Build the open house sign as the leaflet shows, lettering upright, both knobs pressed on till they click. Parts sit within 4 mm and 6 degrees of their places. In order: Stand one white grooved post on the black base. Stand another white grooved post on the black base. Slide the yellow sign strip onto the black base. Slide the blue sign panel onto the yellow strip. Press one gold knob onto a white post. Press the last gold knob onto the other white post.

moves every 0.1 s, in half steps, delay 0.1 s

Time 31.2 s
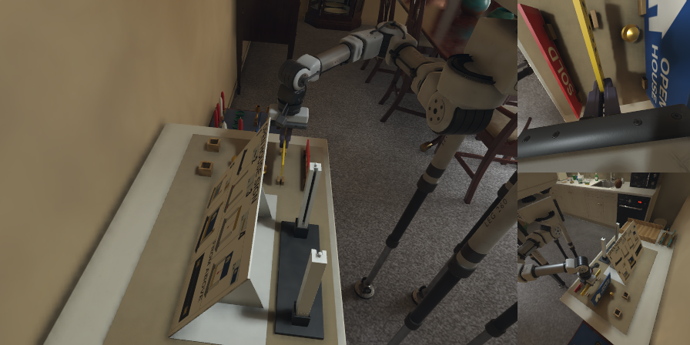C543 R529648448500600500401500512004e604584497

R501386491
R501388484e494452491
R501392469
R502396456
R503406440
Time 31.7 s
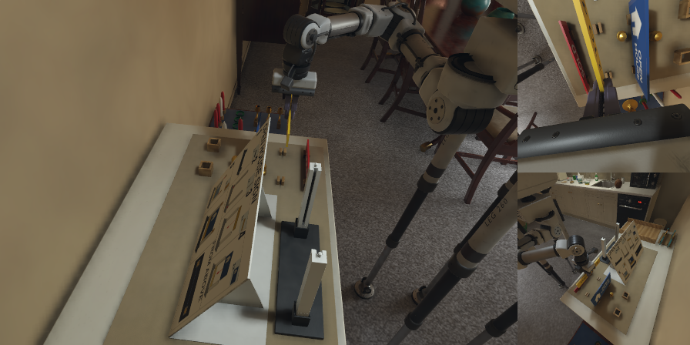C543 R529620443500600500401500512004e602570494

R503414426
R504428410
R505440396
R506456387
R507466383e422470454
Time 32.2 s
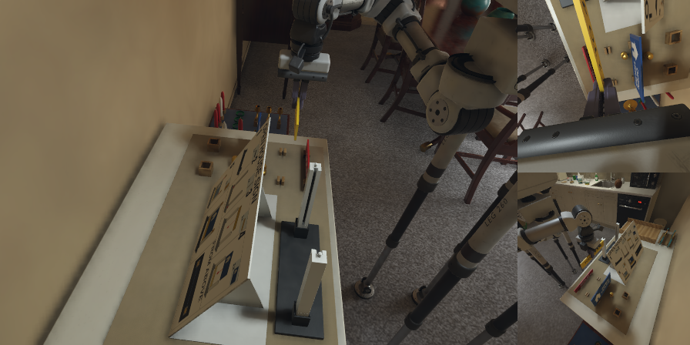C543 R530603420500600501401500512004e589557486

R506478380e410488451
R504484379e407490445
R504488379e403498437
R506488380e409492427
R506488380e407500419
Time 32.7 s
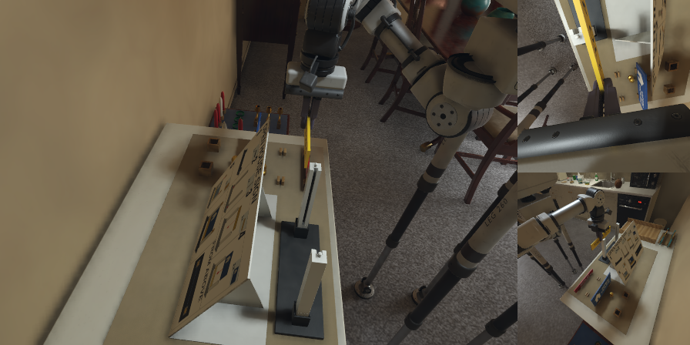C543 R531599393500600501401500512004e571554474

R504486379e413498410
R504488379e419498405
R505490382e424508401
R506502399e438514412
R505520422
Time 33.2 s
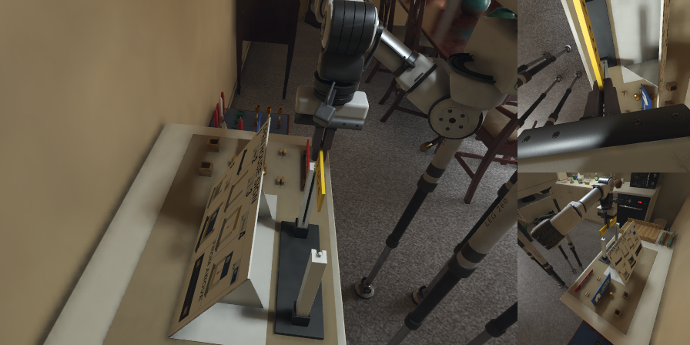C543 R533596360500600501401500512004e547555447

R501532455
R500534481
R500528496
R500520500
hold
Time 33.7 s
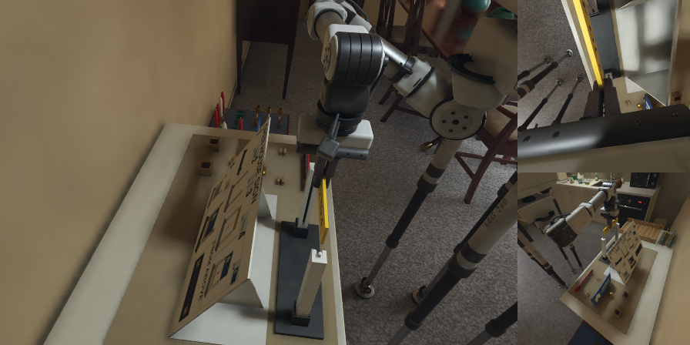C543 R533603354500600500401500512004e544557442

hold
hold
R499508502500498500500
R499518502
R499528502
R500530500
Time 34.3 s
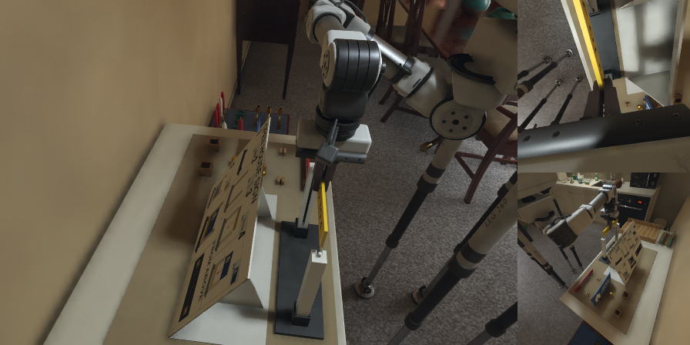C543 R533605354500600500401500511004e543558443

R502536501
R500544500
R500560500
R500576500
R500586500
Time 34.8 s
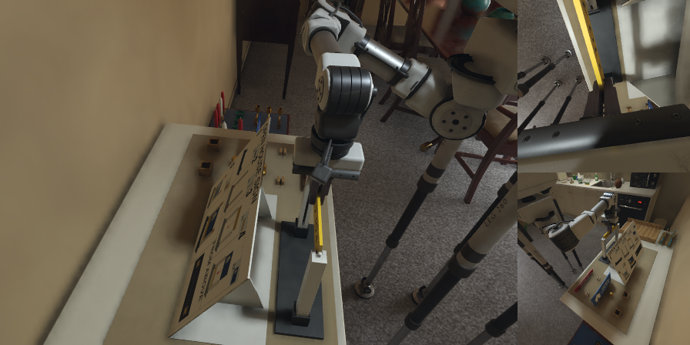C543 R533618355500600501401500511004e541564444

R500588500
R500588500
R500588500
R500584500
R500576500
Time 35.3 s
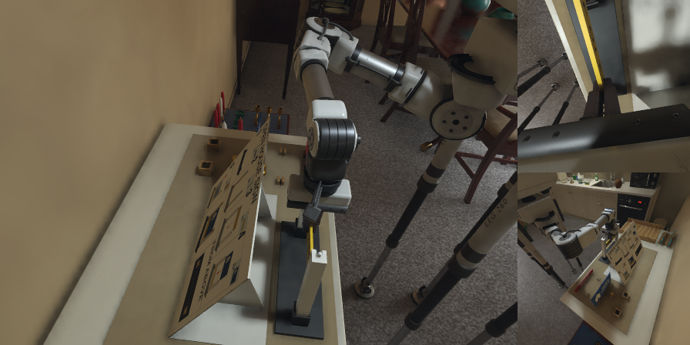C543 R533640355500600501401500511004e538574444

R500560500
R500544500
R500530500
R500522500
hold
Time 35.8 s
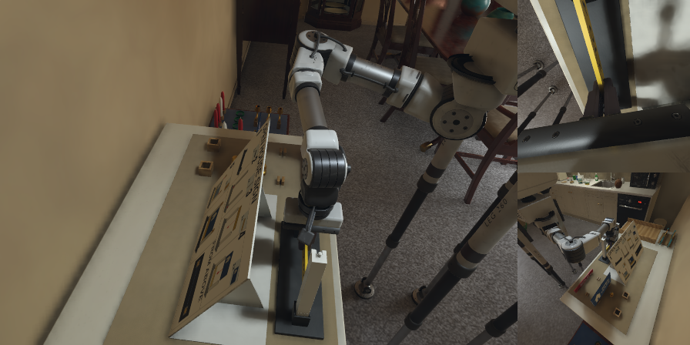C543 R533653355500600501401500511004e537579443

hold
hold
R499502502500500500524
hold
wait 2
R500500500
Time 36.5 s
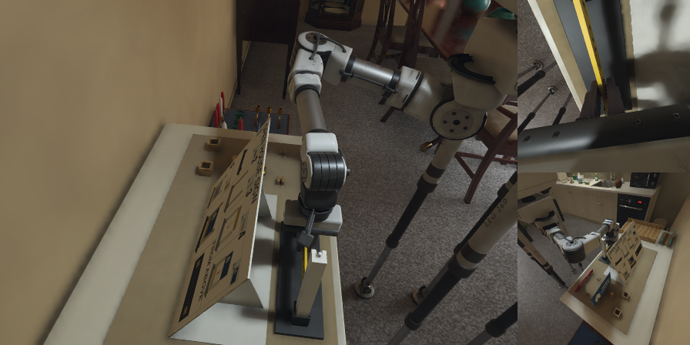C543 R533653355500600501401500511018e537579443

hold
hold
R500486500
R500462500
R500430500
R500406500
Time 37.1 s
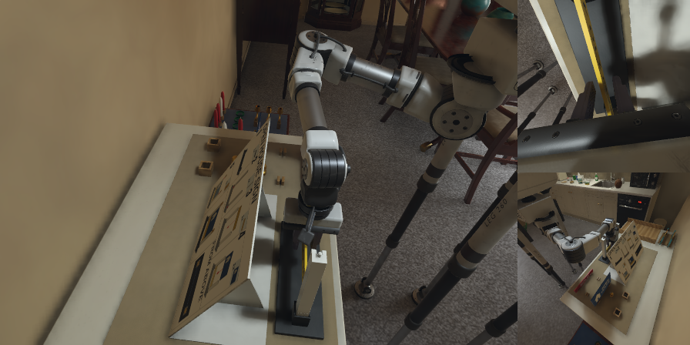C543 R533649355500600500401500511028e538576444

R500392500
R500388504e514456504
R496388514
R492392523501500498508
R489396538
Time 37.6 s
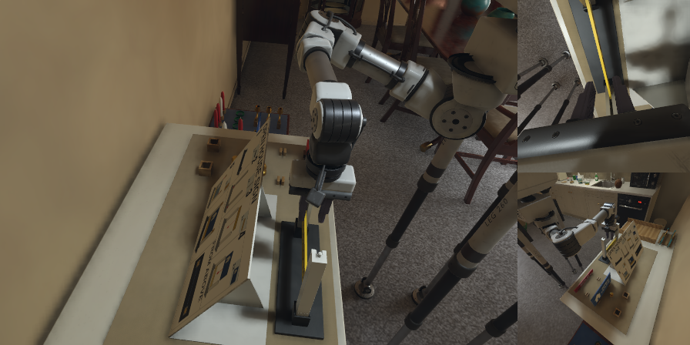C543 R533624356500600500401500511028e541567445

R484404554
R479418572
R473434590
R470452602
R466470611
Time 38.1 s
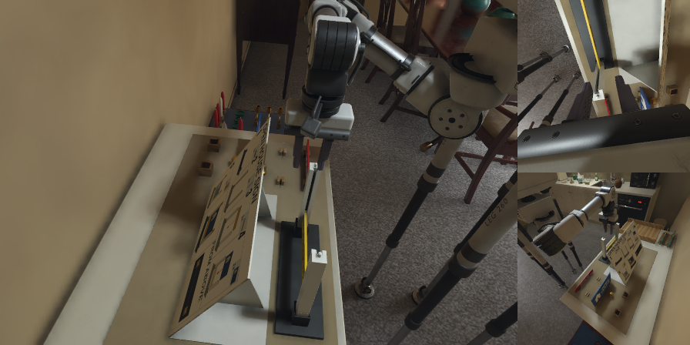C543 R527601373500600500401500511036e553560460

R464486615
R465498616
R465504616e568500561
R465506616e570496555
R465508616
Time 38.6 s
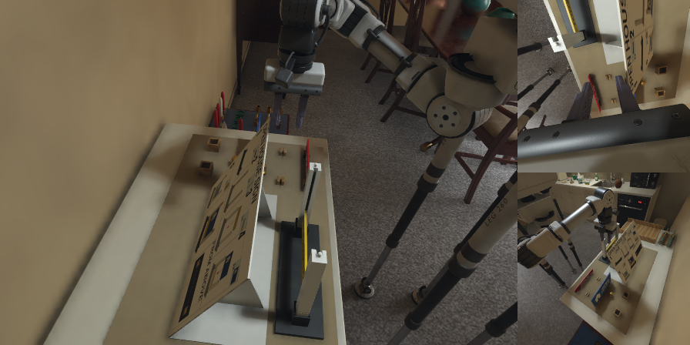C543 R520598399501600500401501511036e564563473

R464512615e557506541
R462520614e556498534
R466530611e549508532
R471546603
R472564591
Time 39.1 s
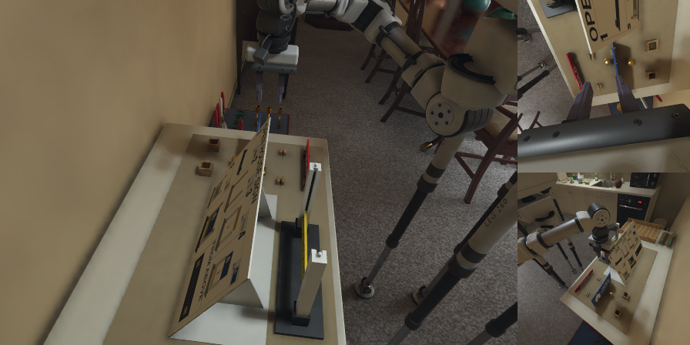C543 R511603430501600500401501511036e580566485

R475584575
R482596557
R489596538500502500500
R494586520
R496568509
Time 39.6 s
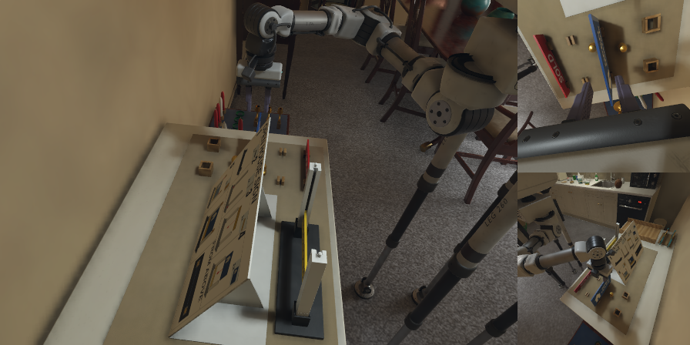C543 R506625446501600500401501512036e583579490

R500552504
R502536501
R500524500
R500512500
hold
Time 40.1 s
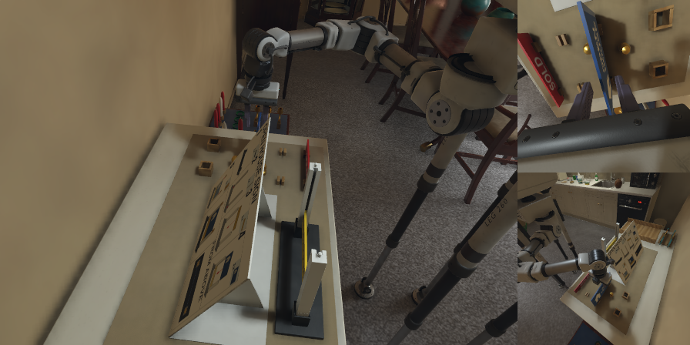C543 R506636447501600500401501512036e583583491

hold
hold
R500518500
R500538500499498502500
R500558500
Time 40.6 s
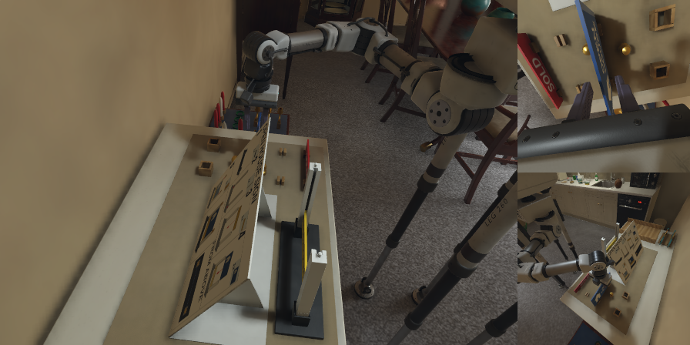C543 R506638447501600500401501512036e584583491

R498560499
R500554500
R500540500
R500522500
hold
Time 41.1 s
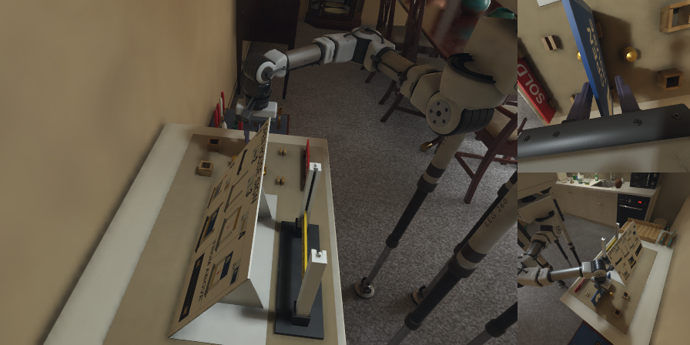C543 R506651447500600500401500511036e584590491

hold
R500500500500500500464
hold
hold
hold
hold
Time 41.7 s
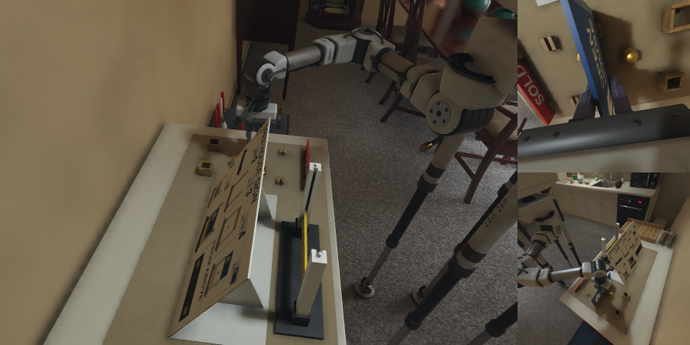C543 R506651447500600500401500511016e584590491

hold
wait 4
R500478500
R503454499
R518428490
R536420481
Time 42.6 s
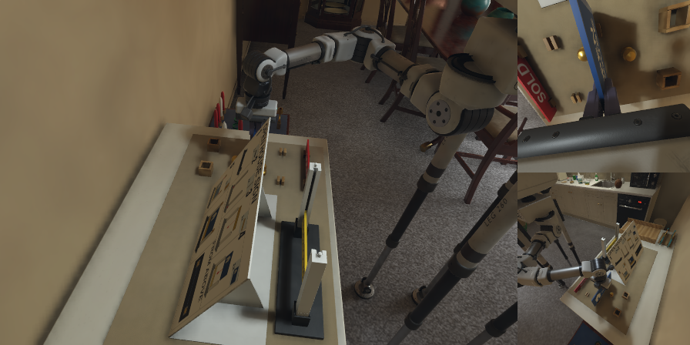C543 R506645446500600500401500511005e585586491

R561426465
R580440454
R588450445
R587452442e530476505
R587452439e524478504
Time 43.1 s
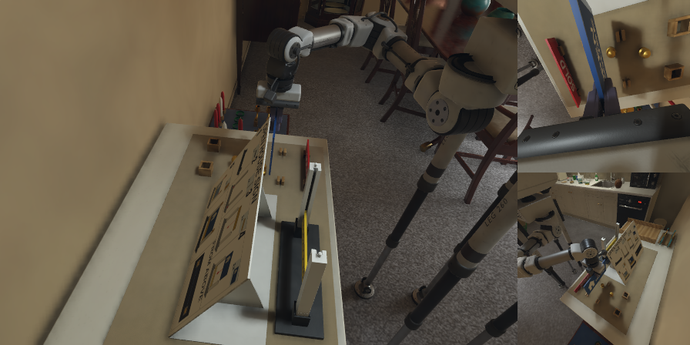C543 R523629436500600500401500511005e593578493

R583450437
R580448432
R575448429
R568446425
R561444420
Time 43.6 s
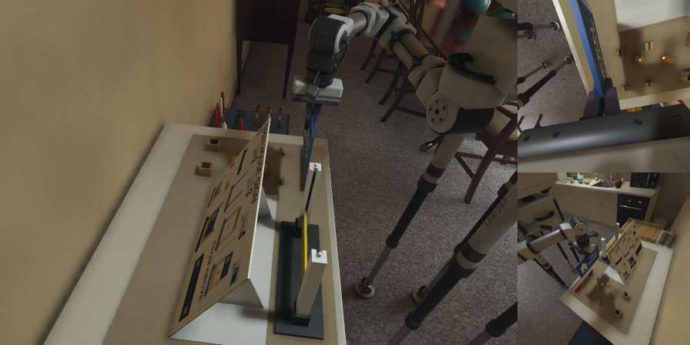C543 R543616420499600500401499511005e594569492

R553442415
R543442408
R526440405
R512440401e412454433
R493442400e402468427
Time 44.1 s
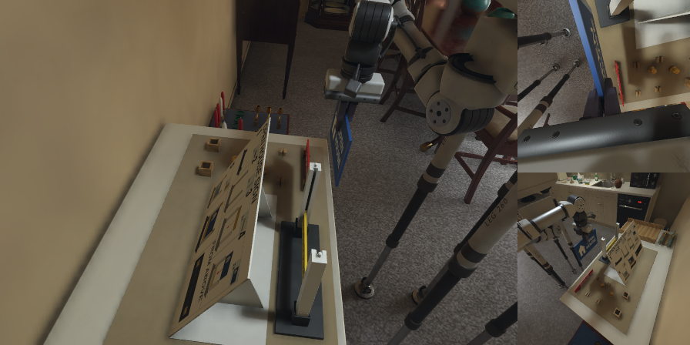C543 R553602398500600500401500511005e581554480

R479446400e391484418
R462450404500502500500e403480411
R455452404e403494406
R448454407e422488404
R448456407e436484404
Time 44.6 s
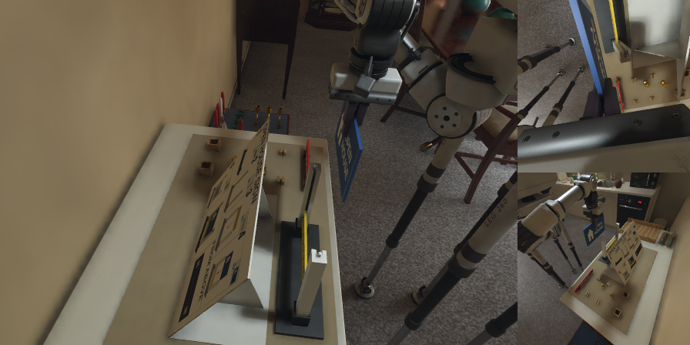C543 R546589374500600500401500512005e557550458

R447456409e440492402
R451458411e446498403
R457480427
R467502445
R482520469
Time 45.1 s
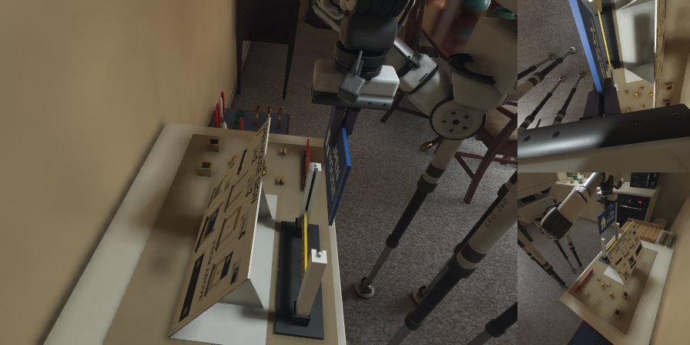C543 R534581353500600501401500512005e546549437

R493528486
R498526496
R500518500
R500508500
hold
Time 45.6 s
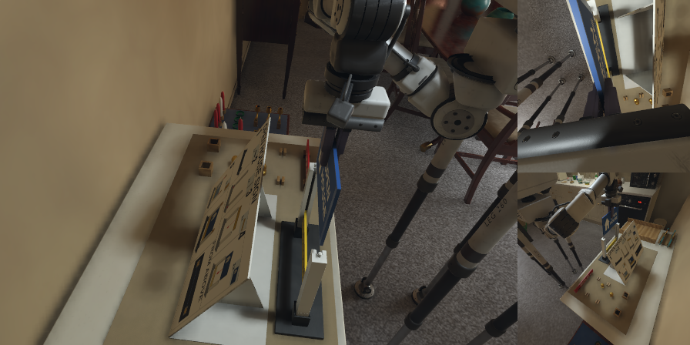C543 R532586350500600500401500512005e544551436

hold
hold
R501510503498500499500
R501520503
R501530503
R500534500
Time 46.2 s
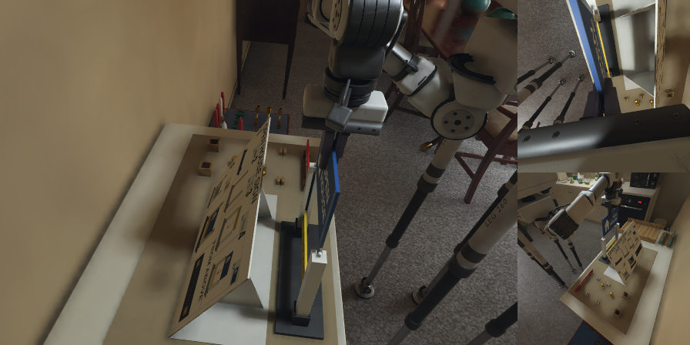C543 R532589350500600500401500512005e544552437

R500546500
R500558500
R500576500
R500590500
R500596500
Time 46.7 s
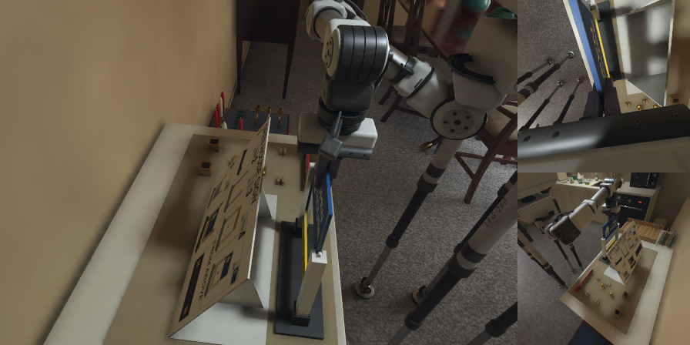C543 R532604350500600500401500512005e541559439

R500590500
R500574500
R500554500
R500536500
R500522500
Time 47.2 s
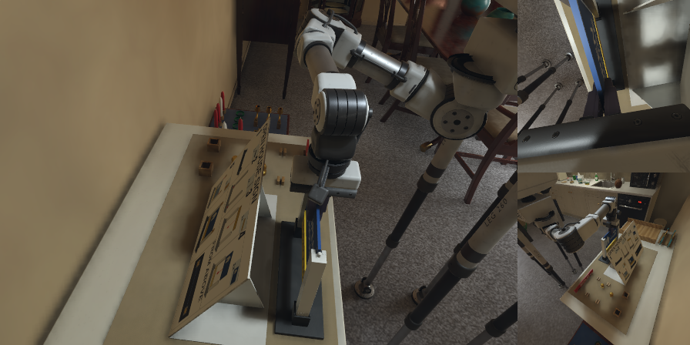C543 R532622350500600500401500512005e539566440

R502512501
hold
hold
hold
R500502500498500499528
hold
